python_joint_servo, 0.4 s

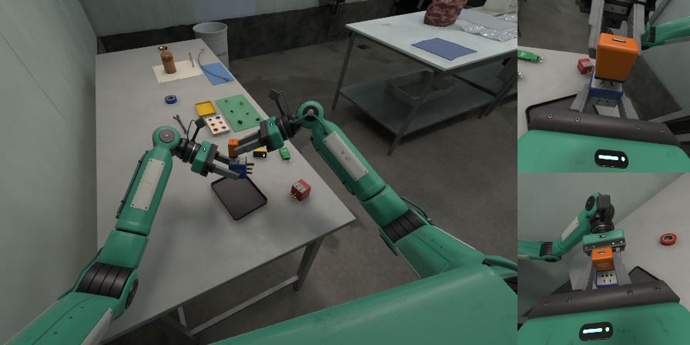R joints 36 28 -25 97 -86 73 -33, 619 -90 254, 9 92 -39, 94 -21 -27, 36. L joints 40 2 -25 73 83 -95 124, 604 -70 179, -33 -84 -43, -94 25 25, 50. Torso joints 762. Camera 133 -21 692, 65 -17 -75, -25 -97 0
right.servo_j([0.622, 0.484, -0.432, 1.694, -1.506, 1.280, -0.581])
right.gripper.move(0.036)
left.servo_j([0.705, 0.027, -0.445, 1.268, 1.454, -1.653, 2.169])
left.gripper.move(0.050)
torso.move(0.762)

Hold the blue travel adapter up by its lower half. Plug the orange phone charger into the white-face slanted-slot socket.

right.servo_j([0.611, 0.484, -0.433, 1.696, -1.508, 1.274, -0.589])
right.gripper.move(0.001)
left.servo_j([0.705, 0.026, -0.442, 1.264, 1.458, -1.654, 2.167])
left.gripper.move(0.040)
